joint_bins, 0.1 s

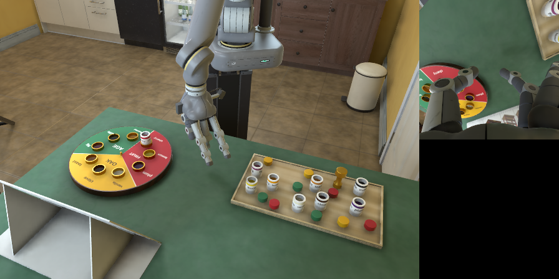R joints 17 29 -12 113 -3 45 -68, 499 -228 117, 0 -1 -100, 93 37 0, 46, tips 0 -35 176, 30 125 157, 0 34 178, -30 123 159. Torso joints 821. Base. Camera 1351 -338 769, -78 14 -60, 18 98 -1

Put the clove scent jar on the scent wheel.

120 130 129 124 127 130 137 77 128 128 128 128 128 128 128 128 128 128 128 128 129 128 128 128
